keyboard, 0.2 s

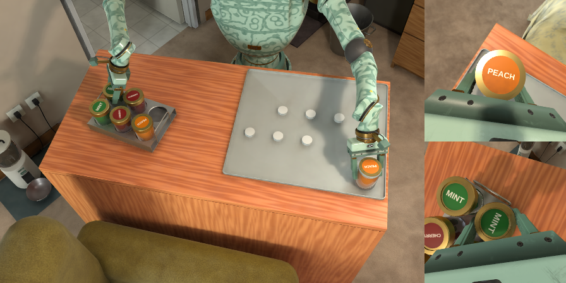R -479 1211 1030, -40 91 -14, -33 0 95, 74. L 384 1244 664, 6 83 -55, -100 1 -10, 68. Base. Camera 1297, -7 84 55, 100 9 0

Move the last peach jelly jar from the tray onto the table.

R> x11 L> r7 x12
